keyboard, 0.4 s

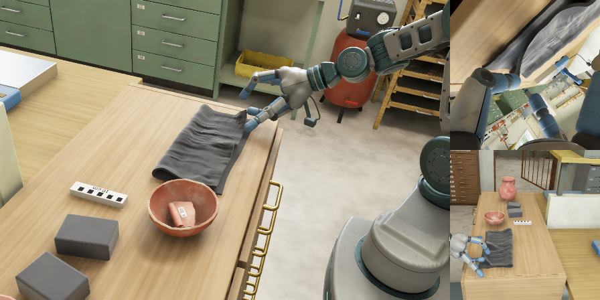R 119 512 906, -83 55 14, -54 -84 9, 24, tips 0 -22 158, 124 0 138, 0 21 158, -124 0 138. Camera 578, 7 59 80, 99 -11 0

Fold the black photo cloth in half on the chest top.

> a19 r45 s24 i2 q6 l11 z44 thumb 0 -21 0 middle 0 22 0
